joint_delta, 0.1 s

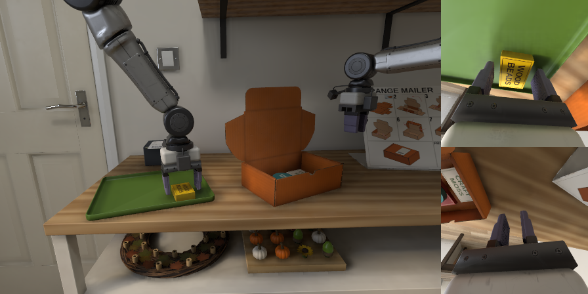R joints 4 24 -43 98 21 -84 14, 332 -161 154, 0 1 -100, 48 -88 -1, 24. L joints 30 47 -108 81 32 -33 95, 223 343 31, 0 0 -100, 34 -94 0, 70. Torso joints 759. Base. Camera -381 241 288, 97 0 -25, -1 -100 -3

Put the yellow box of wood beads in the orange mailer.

R500501500501500499500500 L500488492479502511504497 B500500500
